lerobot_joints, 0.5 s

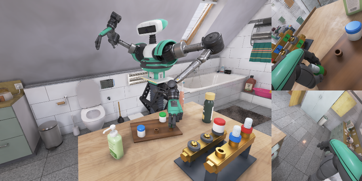R joints 121 18 -78 92 -96 100 -108, 429 32 1396, 0 0 -100, 100 0 0, 96, tips 15 -12 123, 21 106 124, 4 106 125, -13 107 122, -28 104 102. L joints 55 115 -98 131 24 -51 108, 245 514 962, 0 0 -100, -58 -82 0, 23, tips 15 -27 124, 24 -65 125, 6 -65 125, -10 -40 61, -21 -40 55. Torso joints 397. Base. Camera 678 972 1393, -41 -85 -34, -89 46 -7
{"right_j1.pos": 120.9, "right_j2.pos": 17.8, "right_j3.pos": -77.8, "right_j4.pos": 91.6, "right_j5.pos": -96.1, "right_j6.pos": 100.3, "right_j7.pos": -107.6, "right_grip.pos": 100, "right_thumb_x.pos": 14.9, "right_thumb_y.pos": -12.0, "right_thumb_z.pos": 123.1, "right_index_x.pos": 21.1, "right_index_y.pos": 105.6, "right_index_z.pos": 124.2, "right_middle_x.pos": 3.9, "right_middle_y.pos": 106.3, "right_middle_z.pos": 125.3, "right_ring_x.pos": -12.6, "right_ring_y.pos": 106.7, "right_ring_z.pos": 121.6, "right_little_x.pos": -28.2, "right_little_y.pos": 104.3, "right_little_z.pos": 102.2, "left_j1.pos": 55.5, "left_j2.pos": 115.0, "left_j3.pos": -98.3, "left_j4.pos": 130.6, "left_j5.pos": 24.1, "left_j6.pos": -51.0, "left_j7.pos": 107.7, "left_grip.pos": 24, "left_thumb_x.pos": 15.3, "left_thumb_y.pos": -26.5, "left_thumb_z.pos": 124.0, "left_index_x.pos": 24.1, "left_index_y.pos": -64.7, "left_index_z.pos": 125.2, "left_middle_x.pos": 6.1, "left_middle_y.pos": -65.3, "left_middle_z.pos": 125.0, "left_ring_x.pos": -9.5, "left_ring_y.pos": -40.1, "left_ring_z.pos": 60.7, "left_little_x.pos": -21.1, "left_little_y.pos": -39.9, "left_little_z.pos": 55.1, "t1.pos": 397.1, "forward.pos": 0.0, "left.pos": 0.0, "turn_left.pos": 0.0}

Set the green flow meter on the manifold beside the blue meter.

{"right_j1.pos": 120.9, "right_j2.pos": 17.8, "right_j3.pos": -77.8, "right_j4.pos": 91.6, "right_j5.pos": -96.2, "right_j6.pos": 100.2, "right_j7.pos": -107.6, "right_grip.pos": 100, "right_thumb_x.pos": 14.9, "right_thumb_y.pos": -12.0, "right_thumb_z.pos": 123.1, "right_index_x.pos": 21.1, "right_index_y.pos": 105.6, "right_index_z.pos": 124.3, "right_middle_x.pos": 3.9, "right_middle_y.pos": 106.3, "right_middle_z.pos": 125.3, "right_ring_x.pos": -12.6, "right_ring_y.pos": 106.7, "right_ring_z.pos": 121.6, "right_little_x.pos": -28.2, "right_little_y.pos": 104.3, "right_little_z.pos": 102.2, "left_j1.pos": 59.9, "left_j2.pos": 122.4, "left_j3.pos": -85.2, "left_j4.pos": 137.3, "left_j5.pos": 43.8, "left_j6.pos": -65.2, "left_j7.pos": 102.3, "left_grip.pos": 11, "left_thumb_x.pos": 16.2, "left_thumb_y.pos": -34.9, "left_thumb_z.pos": 122.2, "left_index_x.pos": 22.7, "left_index_y.pos": -58.6, "left_index_z.pos": 123.9, "left_middle_x.pos": 6.1, "left_middle_y.pos": -60.2, "left_middle_z.pos": 122.8, "left_ring_x.pos": -10.0, "left_ring_y.pos": -41.4, "left_ring_z.pos": 56.6, "left_little_x.pos": -21.4, "left_little_y.pos": -41.5, "left_little_z.pos": 51.2, "t1.pos": 397.3, "forward.pos": 0.1, "left.pos": 0.1, "turn_left.pos": 0.0}
